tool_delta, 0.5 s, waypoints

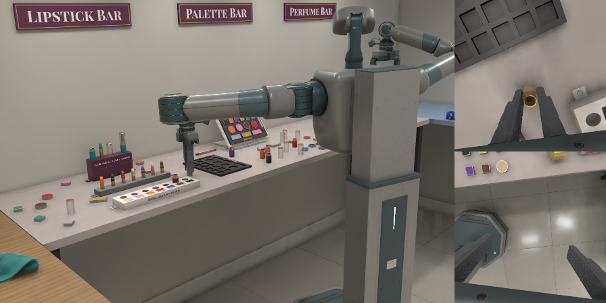R 734 314 2262, 0 100 0, 89 0 45, 128. L -180 586 1913, 0 100 0, 45 0 -89, 23. Base. Camera 622, -1 26 97, 100 3 0

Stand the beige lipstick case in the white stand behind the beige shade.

R500500500500500500500 L430536437500500500477 B500500500
